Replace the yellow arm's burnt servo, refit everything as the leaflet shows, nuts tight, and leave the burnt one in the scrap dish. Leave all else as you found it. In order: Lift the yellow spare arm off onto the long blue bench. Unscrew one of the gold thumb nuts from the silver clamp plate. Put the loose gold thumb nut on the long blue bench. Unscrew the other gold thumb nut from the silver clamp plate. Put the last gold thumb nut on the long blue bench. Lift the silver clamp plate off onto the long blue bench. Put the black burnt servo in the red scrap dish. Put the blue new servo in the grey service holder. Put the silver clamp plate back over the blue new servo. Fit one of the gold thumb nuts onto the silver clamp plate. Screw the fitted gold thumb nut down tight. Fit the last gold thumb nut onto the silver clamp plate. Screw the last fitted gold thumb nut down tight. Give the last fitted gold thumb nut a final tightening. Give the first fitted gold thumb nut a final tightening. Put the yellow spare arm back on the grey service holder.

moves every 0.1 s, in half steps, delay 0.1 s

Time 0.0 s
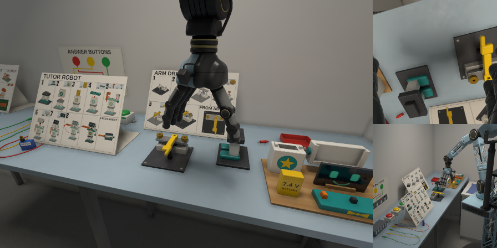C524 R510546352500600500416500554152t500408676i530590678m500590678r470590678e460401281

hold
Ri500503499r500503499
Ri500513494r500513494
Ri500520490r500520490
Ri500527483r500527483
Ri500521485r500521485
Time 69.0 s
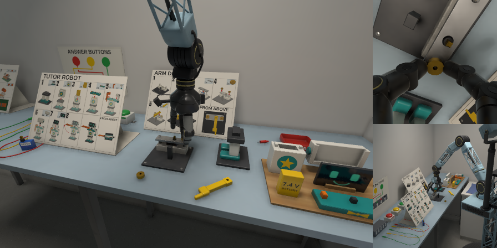C524 R500573387499600505480495598020t500478675i530594677m500521678r470596676e464417315

Rm500501500
Rt500498500m500502500
hold
hold
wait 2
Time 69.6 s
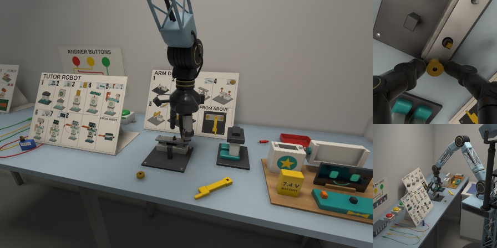C524 R500573387499600505480495598025t500475675i530594677m500524678r470598675e464418316

hold
R500496500
R500478500
R500462500500510500500i500507497m500501500r500506497
R500470500500544500500i500517491r500516491
R500490500500580500500t500499501i500517490r500516490
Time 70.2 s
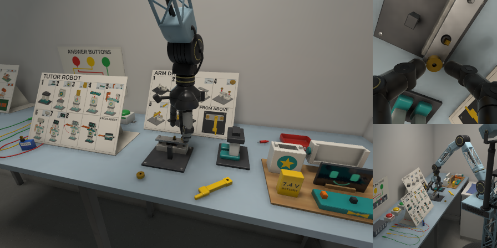C524 R500570387499600505481495598025t500475675i530595676m500524678r470598675e462415314

R500502502500598500500i500515490r500515490
R498500500500600500500t500499501i500514490r500512490
R498498500500600500500i500511491r500509493
R500500500500600498500i500507494r500504496
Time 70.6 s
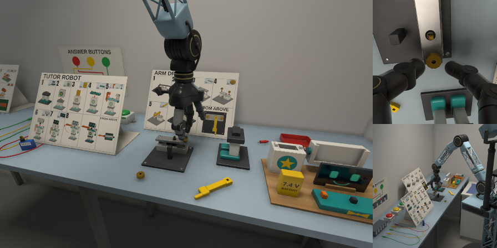C524 R500567387502600505547495588027t500474676i530617663m500525678r470620661e453414320

R500500500498598498500r500505496
R498500500498598500500i500502498r500505496
R500500502500598500500
R500500502500598500500r500501499
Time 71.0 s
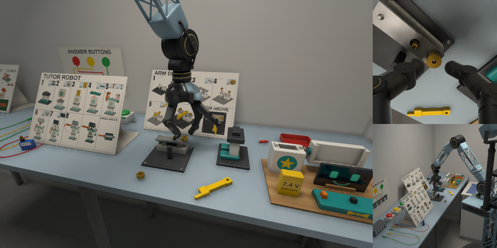C524 R500567387505600502594495533028t500474676i530624658m500525678r470624658e442414328

R500500502500598500500r500501499
R500502500498600500500
R500500500498600500500
R500500500500598498500
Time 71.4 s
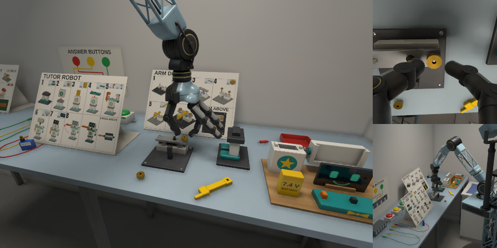C524 R500567387504600498592495460028t500474676i530624657m500525678r470623658e433417335

R500500500500598498500
R500500500500598500500
R500502502498598500500
R502500500498598500500
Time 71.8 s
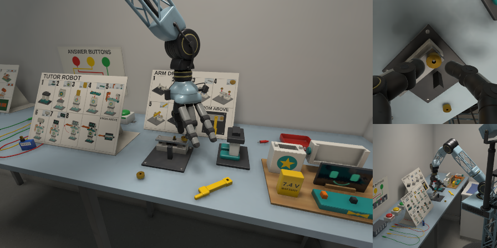C524 R500567387502600496541495409028t500474676i530624657m500525678r470623658e425422343

R500500500500600500500
R502500500500600500500
R500502500500588500500
R500502500500552500500
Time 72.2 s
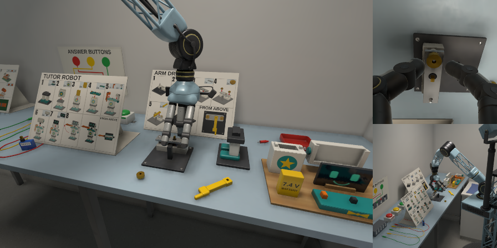C524 R500567387498600495468495405028t500474676i530624657m500525678r470623658e419427349

R500500498500518500500
hold
hold
R500500500t500502500m500497500
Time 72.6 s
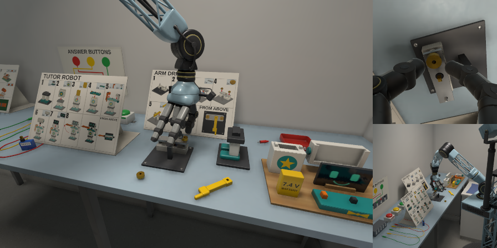C524 R500567387497600496446495416028t500474676i530624657m500525678r470623658e417429351

R502502500502500498500t500505500m500494500
R502504500t500505500
R500506500t500505500m500495500
R500516500t500507498i500498502m500489496r500500499
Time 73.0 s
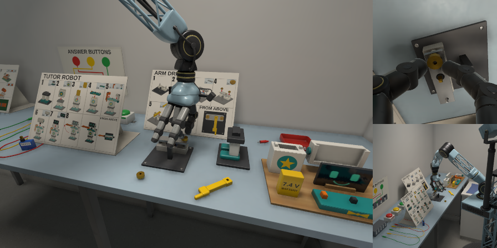C524 R500568387498600497446496416019t500477676i530624657m500520678r470623658e417429351

R500524498500492500500t500501500i500501500m500498500r500501498
R500518498500458500500t500501500r500503497
R502516500502420500500m500502501r500504496
R500516500502400500500t500504499i500496503m500496500r500503497
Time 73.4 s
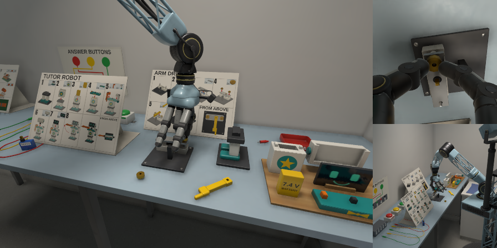C524 R500570387499600496465496407012t500480676i530625656m500516676r470620661e419429351

R500516500500396500500i500495505r500501499
R500514500500396500500i500494505m500496500r500501499
R500514500500398500500i500494505r500501499
R500516500502398500500i500496503
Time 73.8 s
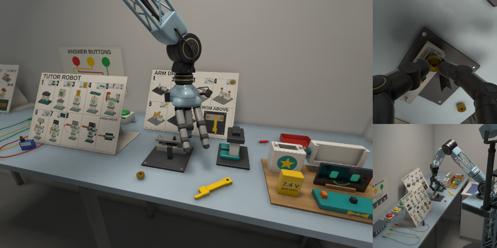C524 R500570387501600496539496408011t500481675i530619661m500515676r470618663e426424344

R500516500502398500500i500497502
R500514500500398500500
R500514500500396500500
R500516500500396502500
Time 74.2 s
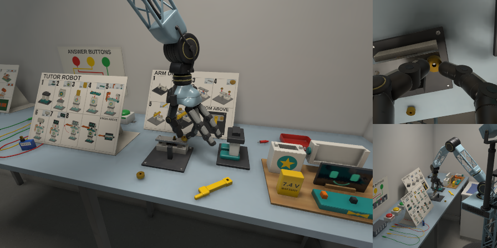C524 R500570387504600498591496459011t500481675i530615664m500515675r470616664e434419337

R500516500500398502500
R500514500500398502500
R500514500500396500500
R500514500500396502500
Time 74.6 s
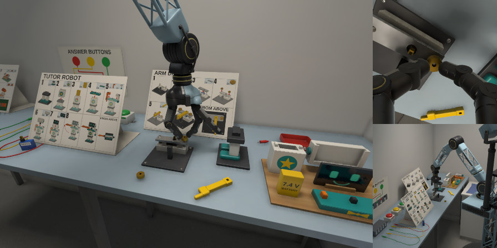C524 R500570387504600501594496533011t500481675i530615664m500515675r470616664e443416330

R500514500500398502500
R500514500500398502500
R498514498500398502500
R500514500500398502500
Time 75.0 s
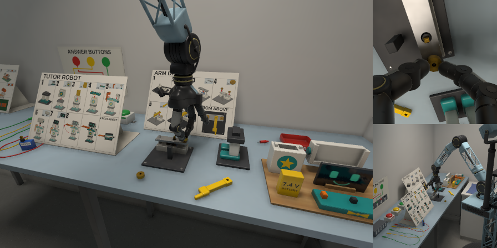C524 R500570387502600503545496589011t500481675i530615664m500515675r470616664e453415322

R500514500500398500500
R500514498500396500500
R500514498498396502500
R500514498498398502500
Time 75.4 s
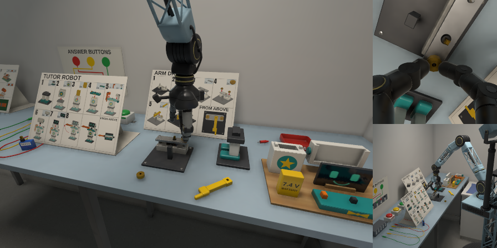C524 R500570387500600504471496596011t500481675i530615664m500515676r470616664e463416315

R500514498500398502500
R500514498500398500500
R500514498498398500500
R500514500498398500500
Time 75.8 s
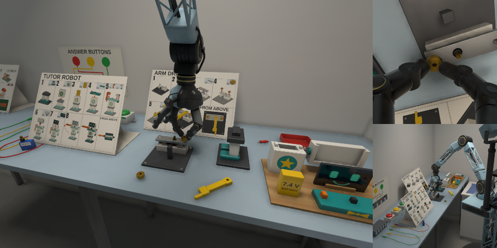C524 R500570387497600502414497550011t500481675i530615664m500515676r470616664e473420309

R502514498498396500500
R502514498500396500500
R502514498500398500500
R502514498498398500500
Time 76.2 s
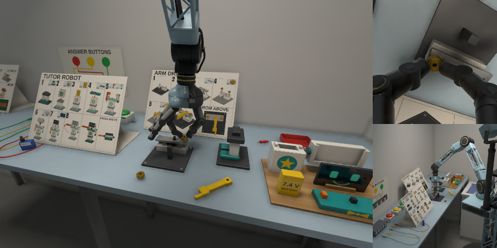C524 R499570388497600500403497477011t500481675i530615664m500516675r470616664e482424304

R502514498498398500500
R502514498500404500500
R502514498500440500500
R502514498500478500500
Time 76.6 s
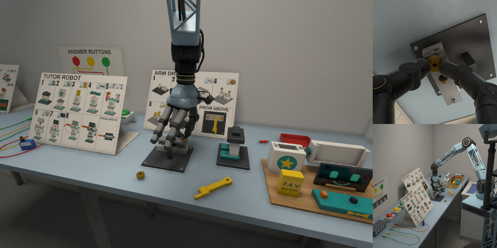C524 R499570388498600497436497423011t500481675i530615664m500516676r470616664e489430299

hold
hold
R502500498t500503499r500505496
R502488498500506500500t500502500i500502499m500498501
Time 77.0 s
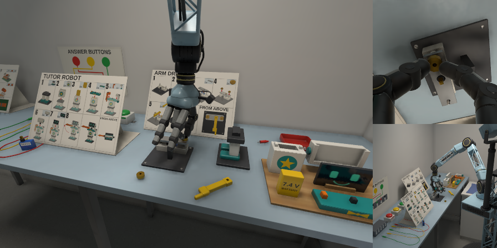C524 R499570388498600497444496417011t500481675i530615664m500516676r470616664e490430298

R502488498500540500500t500499500i500506495m500501501r500505496
R500492500500576498500t500496501i500508493m500504502r500505495
R500498502500596500500i500507494r500504496
R500500500500600500500m500503501r500504496
